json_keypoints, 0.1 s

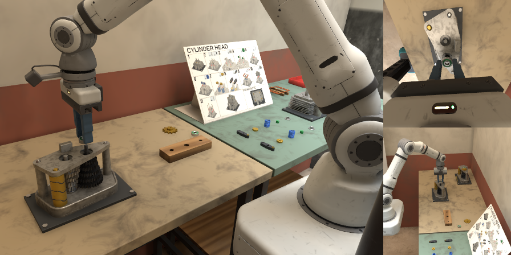R 476 384 162, 0 0 -100, 100 7 0, 27. Base. Camera -183 575 496, 73 -54 -42, -58 -81 6
{"arm": {"points": [476.3, 384.8, 282.3, 452.7, 382.7, 162.3, 499.3, 385.9, 162.2]}, "base": [0.0, 0.0, 0.000]}

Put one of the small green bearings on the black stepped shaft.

{"arm": {"points": [476.2, 384.8, 276.0, 453.3, 382.8, 156.1, 498.9, 385.9, 156.0]}, "base": [0.1, 0.0, 0.000]}
